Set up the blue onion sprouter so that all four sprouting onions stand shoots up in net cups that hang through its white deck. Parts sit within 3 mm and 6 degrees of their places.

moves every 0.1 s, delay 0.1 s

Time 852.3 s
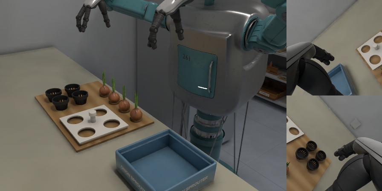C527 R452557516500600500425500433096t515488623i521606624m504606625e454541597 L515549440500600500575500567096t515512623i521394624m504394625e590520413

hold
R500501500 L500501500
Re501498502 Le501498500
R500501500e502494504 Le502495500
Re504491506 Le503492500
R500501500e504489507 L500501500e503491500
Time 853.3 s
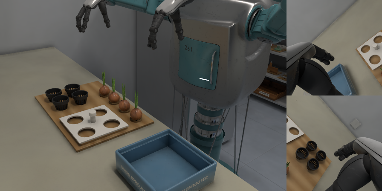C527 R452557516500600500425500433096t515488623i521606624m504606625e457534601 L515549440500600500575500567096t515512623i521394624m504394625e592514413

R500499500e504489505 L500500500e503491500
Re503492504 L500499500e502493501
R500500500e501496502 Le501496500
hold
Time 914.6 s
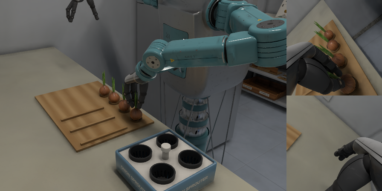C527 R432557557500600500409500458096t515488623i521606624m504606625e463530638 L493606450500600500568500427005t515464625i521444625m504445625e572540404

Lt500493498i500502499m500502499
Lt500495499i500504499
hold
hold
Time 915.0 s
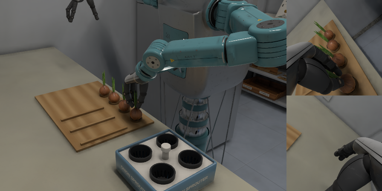C527 R432557557500600500409500458096t515488623i521606624m504606625e463530638 L493606450500600500568500427004t515463624i521444625m504445625e572541404

L500491499
L502481496
L506473489
L510471482
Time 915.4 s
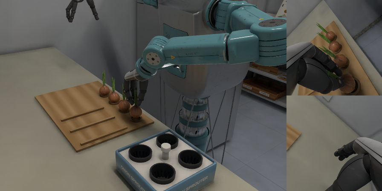C527 R432557557500600500409500458096t515488623i521606624m504606625e463530638 L494600449500600500568500427004t515463625i521444625m504445625e575539404

L516473470
L521477461
L524484455
L525491453
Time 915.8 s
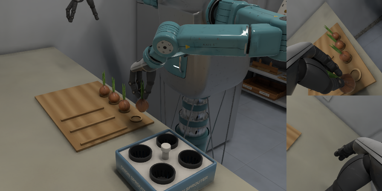C527 R432557557500600500409500458096t515488623i521606624m504606625e463530638 L502589433500600500568500427004t515463625i521444625m504445625e587538406

L526496452
L526498452
L526499452
L525499452
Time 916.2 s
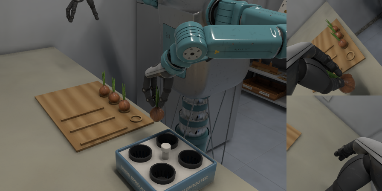C527 R432557557500600500409500458096t515488623i521606624m504606625e463530638 L512588415500600501568501427004t515463625i521444625m504445625e596539408

L525499452
L525500453
L523501458
L519502464
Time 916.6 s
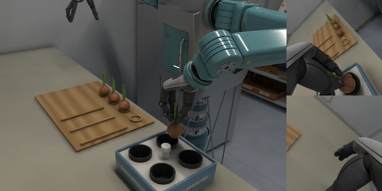C527 R432557557500600500409500458096t515488623i521606624m504606625e463530638 L523587395500600501568501427004t515463625i521444625m504445625e598539409

L514504473t501495498
L510505481
L505504490
hold
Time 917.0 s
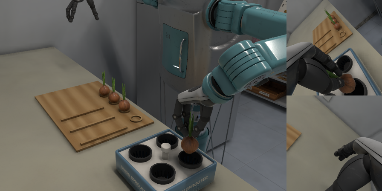C527 R432557557500600500409500458096t515488623i521606624m504606625e463530638 L528589384500600501568501427004t516463624i521444625m504445625e596539408

L500500500
hold
L500501500
L499508500
L499516500
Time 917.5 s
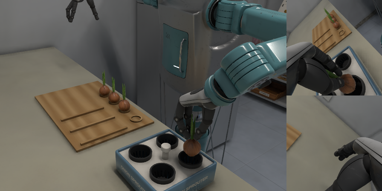C527 R432557557500600500409500458096t515488623i521606624m504606625e463530638 L529590384500600500568500427004t516463624i521444625m504445625e596539408

L499520500
L499520500
L500516500
L500511500
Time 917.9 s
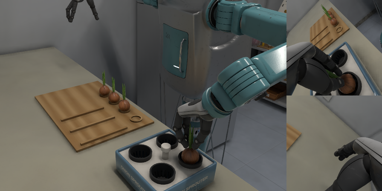C527 R432557557500600500409500458096t515488623i521606624m504606625e463530638 L528598384500600500568500427004t516463624i521444625m504445625e595540408

L500506500
hold
hold
L500500500t501496499i499502499
L500501500t500499500i500501500m500501500
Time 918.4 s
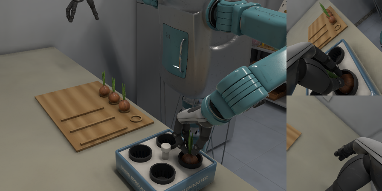C527 R432557557500600500409500458096t515488623i521606624m504606625e463530638 L528600384500600500568500427004t516463624i521444625m504445625e595540408

Lt500501500i500499500m500499500
Lt500501500i500499500m500498500
L500499500t500502500i500498500m500497500
L500498500t500502500i500497500m500497500
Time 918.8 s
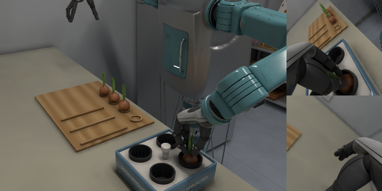C527 R432557557500600500409500458096t515488623i521606624m504606625e463530638 L528600384500600500568500427006t515464624i521443625m504444625e595540408

L500495500t500506500i500494500m500493500
L500493500t500509500i500491500m500490500
L500487500i500492500
L500481500
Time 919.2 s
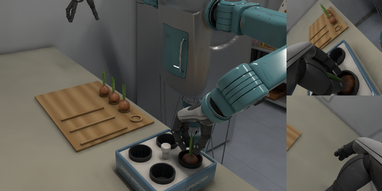C527 R432557557500600500409500458096t515488623i521606624m504606625e463530638 L528598384500600500568500427021t515471624i521435625m504435625e595540408

L500473500
L499465502
L495460509
L489460519
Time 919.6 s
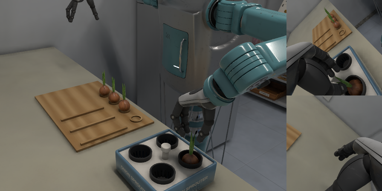C527 R432557557500600500409500458096t515488623i521606624m504606625e463530638 L528585384500600500569500427027t515474624i521432625m504432625e596538408

L482471531
L477486539
L475498544
L474505545
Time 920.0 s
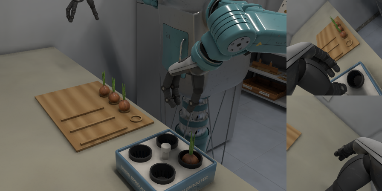C527 R432557557500600500409500458096t515488623i521606624m504606625e463530638 L520575398500600499568499427027t515474624i521432625m504432625e596538408

L474508545
L474509545
L474508545
L474508545
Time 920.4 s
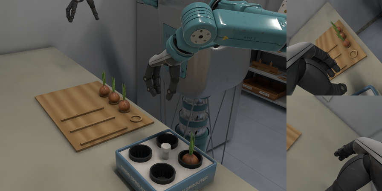C527 R432557557500600500409500458096t515488623i521606624m504606625e463530638 L509578418501600500568499427027t515474624i521432625m504432625e591538407

L474508545e478499494
L474508545e474496494
L474508545
L474508545
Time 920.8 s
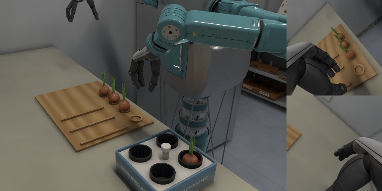C527 R432557557500600500409500458096t515488623i521606624m504606625e463530638 L498582437501600500568499427027t515474624i521432625m504432625e580537404

L475508545
L476508543
L478510539
L481511533
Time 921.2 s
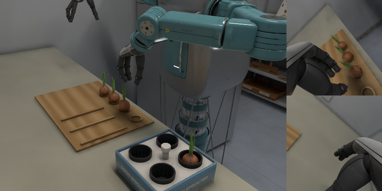C527 R432557557500600500409500458096t515488623i521606624m504606625e463530638 L487585456501600500568499427027t515474624i521432625m504432625e563538404

L486511524
L491511516e485500502
L496508508
hold
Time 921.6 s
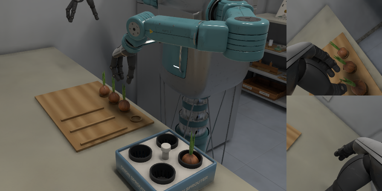C527 R432557557500600500409500458096t515488623i521606624m504606625e463530638 L482590465500600500568500427027t515474624i521432625m504432625e555538405

hold
hold
L500511499t500495500i500505500m500505500
L500522499
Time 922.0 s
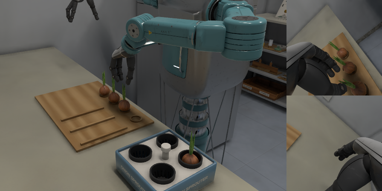C527 R432557557500600500409500458096t515488623i521606624m504606625e463530638 L482590465500600500568500427027t515474624i521432625m504432625e556539405

L500528500t500495500i500505500m500505500
L500528500t500496500i500505500m500505500
L500524500t500496500i500505500m500505500
L500518500t500496500i500505500m500505500
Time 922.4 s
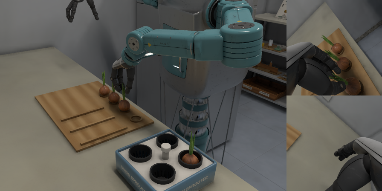C527 R432557557500600500409500458096t515488623i521606624m504606625e463530638 L482602465500600500568500427014t515468624i521439626m504439625e555544406

L500509500t500496500i500506500m500506500
L500503500t500496500i500506500m500506500
Lt500495500i500506500m500506500
Lt500498499i500502499m500501499
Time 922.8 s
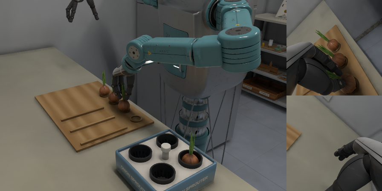C527 R432557557500600500409500458096t515488623i521606624m504606625e463530638 L482606465500600500568500427005t515465625i522444626m504446626e555545406

Lt500496498i499502498
hold
Lt500494499i499504499m501502500
hold
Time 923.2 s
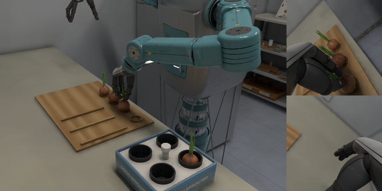C527 R432557557500600500409500458096t515488623i521606624m504606625e463530638 L482606465500600500568500427004t515464624i521444625m504445625e555545406

hold
hold
L501491498
L502481494
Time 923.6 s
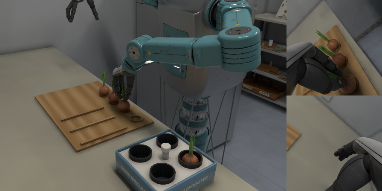C527 R432557557500600500409500458096t515488623i521606624m504606625e463530638 L482605465500600500568500427004t515464625i521445626m504446626e555544406

L505475485500499501500
L508473475500498500500
L511475464500497500500
L513479455500497500500e533490498
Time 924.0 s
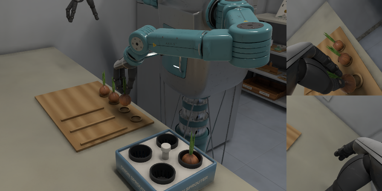C527 R432557557500600500409500458096t515488623i521606624m504606625e463530638 L485595457500600500570500428004t515464625i521445626m504446626e564541404

L515485450500496500500
L516488448500495500500
L517491448500495499500
L516492447500496499500
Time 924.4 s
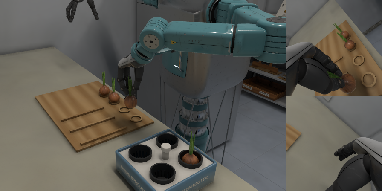C527 R432557557500600500409500458096t515488623i521606624m504606625e463530638 L491588436499600500574501433004t515464625i521445626m504446626e579539404

L516493447499495499500
L516493448499495500500
L516492448500495500500
L516492447500495500500
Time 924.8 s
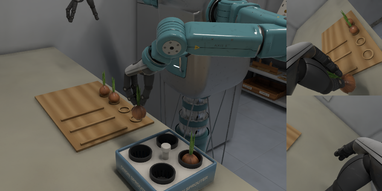C527 R432557557500600500409500458096t515488623i521606624m504606625e463530638 L498585413499600500579501438004t515464625i521445626m504446626e586539405

L516493447499495500500
L516494448499495499500
L516496448500496499500
L515500449500496500500
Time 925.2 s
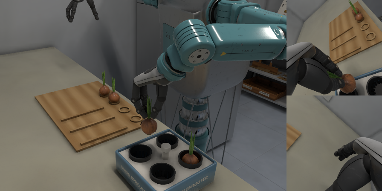C527 R432557557500600500409500458096t515488623i521606624m504606625e463530638 L505582391500600500583500444004t515464625i521445626m504446626e585539405

L514506455499497500500
L511511463499498500500e486500497
L507515475e488499498
L503516486499499499500
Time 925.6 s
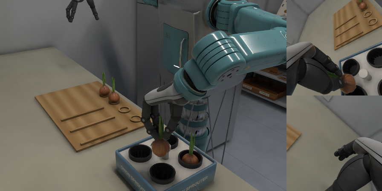C527 R432557557500600500409500458096t515488623i521606624m504606625e463530638 L510585373499600501585501447004t515464625i521445626m504446626e580539404

L502511494
hold
L500500500
hold
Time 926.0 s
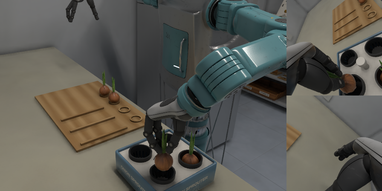C527 R432557557500600500409500458096t515488623i521606624m504606625e463530638 L511589371500600500585500447004t515464625i521445626m504446626e579539404

L500501500
L499508500
L498515500
L498519500
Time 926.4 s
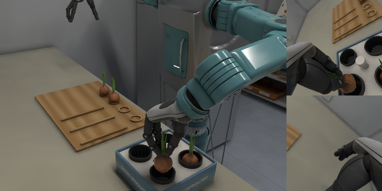C527 R432557557500600500409500458096t515488623i521606624m504606625e463530638 L510592371500600500585500448004t515464625i521445626m504446626e579540404

L499520500
L500517501
L500511501
L500505500
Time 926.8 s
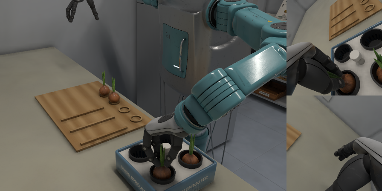C527 R432557557500600500409500458096t515488623i521606624m504606625e463530638 L510599371500600500585500448004t515464625i521445626m504446626e578542404

hold
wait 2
L500501500t500497499i500502499m500501499
Lt500501500i500501500m500501500
Li500499500m500499500
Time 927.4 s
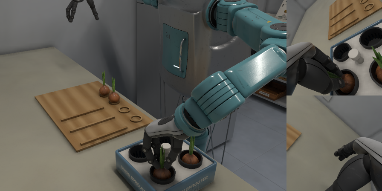C527 R432557557500600500409500458096t515488623i521606624m504606625e463530638 L510600371500600500585500448004t515464625i521445626m504446626e578542404

Lt500502500i500498500m500498500
L500499500t500502500i500497500m500497500
L500497500t500503500i500497500m500496500
L500495500t500507500i500492500m500491500
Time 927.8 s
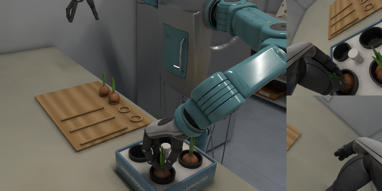C527 R432557557500600500409500458096t515488623i521606624m504606625e463530638 L510599371500600500585500448010t515467625i521442626m504443626e578542404

L500493500t500509499i500490499m500489499
L500487500t500506499
L500480501
L499470503
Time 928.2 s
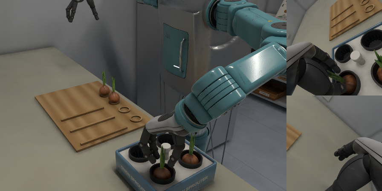C527 R432557557500600500409500458096t515488623i521606624m504606625e463530638 L510594371500600500585500447028t515475624i521432625m504432625e579541404

L498465507500501500500
L493470521500502500500
L487480537500503500500
L483491547500503500500
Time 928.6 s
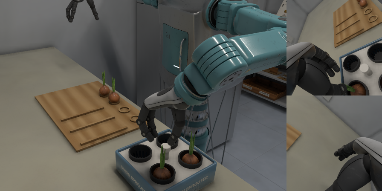C527 R432557557500600500409500458096t515488623i521606624m504606625e463530638 L508583377500600500584500446028t515475624i521432625m504432625e582538405

L482499551501503500500t500499500
L481503552501504500500
L481503551501504501500
L481503551501504501500e497498499
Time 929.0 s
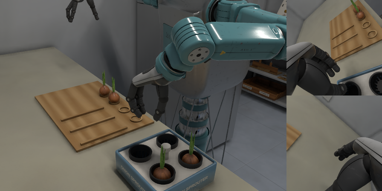C527 R432557557500600500409500458096t515488623i521606624m504606625e463530638 L500582399500600499581499442028t515474624i521432625m504432625e584539405

L482503552500504500500e492495498
L481503552500504500500e487498498
L481503551501504500500e483501498
L482503551501504500500e478500498
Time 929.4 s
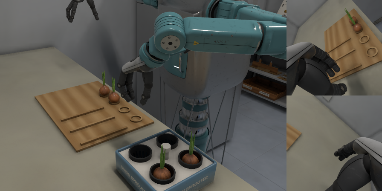C527 R432557557500600500409500458096t515488623i521606624m504606625e463530638 L492583421500600499578499437027t515474624i521432625m504432625e579538404

L482503551500504501500e477498498
L481503551500504501500
L481503551501504500500
L482503552501504500500
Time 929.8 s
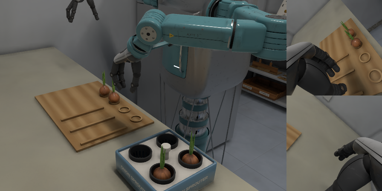C527 R432557557500600500409500458096t515488623i521606624m504606625e463530638 L485584443500600499574500433027t515474624i521432625m504432625e567537404

L482503552500504500500
L481502551500503501500e459495507
L482503549501503501500e459494510
L484504545
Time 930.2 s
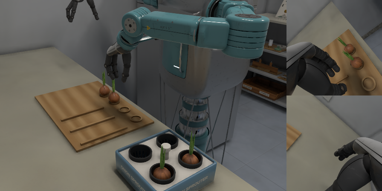C527 R432557557500600500409500458096t515488623i521606624m504606625e463530638 L477586465500600499570500429027t515474624i521432625m504432625e550536407

L486505539500502500500
L490509528
L493511518
L497508508
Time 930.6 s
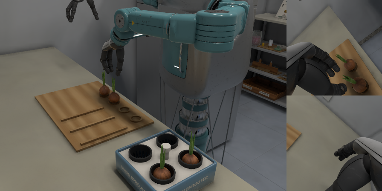C527 R432557557500600500409500458096t515488623i521606624m504606625e463530638 L472589479500600499569499427027t515474624i521432625m504432625e538536411

hold
hold
hold
L500511500t500499500i500502500m500503500
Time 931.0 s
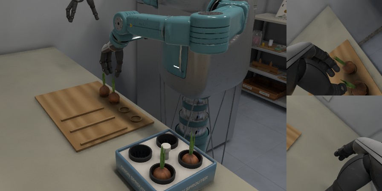C527 R432557557500600500409500458096t515488623i521606624m504606625e463530638 L471590481500600500569500427027t515474624i521432625m504432625e538537412

L500522500t500496500i500504500m500505500
L500528499m500505500
L500528499i500504500m500505500
L500524500t500497500i500504500m500505500e499509501
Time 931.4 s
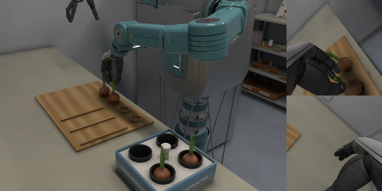C527 R432557557500600500409500458096t515488623i521606624m504606625e463530638 L471601480500600500569500427019t515470624i521436625m504437625e537542412

L500519500t500497500i500504500m500505500
L500510500i500504500m500505500
Lt500497500i500504500m500505500
Lt499497500i500504500m500505500
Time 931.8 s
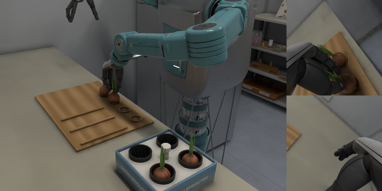C527 R432557557500600500409500458096t515488623i521606624m504606625e463530638 L471606480500600500569500427011t516467624i521441625m504443625e537544412

Lt499497500i500505500m500505500
Lt500496500i500505500m500505500
Lt500501500i500505500
Lt500498499i500501499m500501499
